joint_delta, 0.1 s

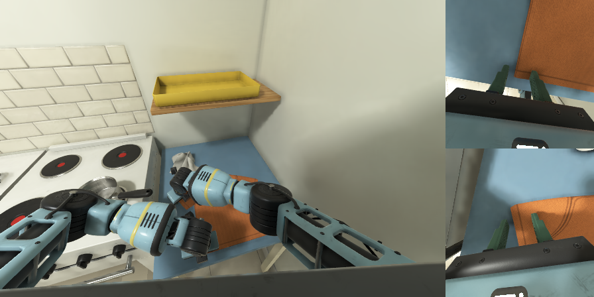R joints 68 -17 -89 43 56 -58 21, 485 171 828, 24 24 -94, 70 -71 0, 45. L joints 69 22 -107 116 46 -82 115, 273 62 820, 14 3 -99, 21 -98 0, 42. Torso joints 519. Base. Head -3 40. Camera 94 -4 1453, 76 -4 -65, -5 -100 0

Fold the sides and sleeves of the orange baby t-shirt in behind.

R502500501501501498499500 L501500501500502500499500 B500500500
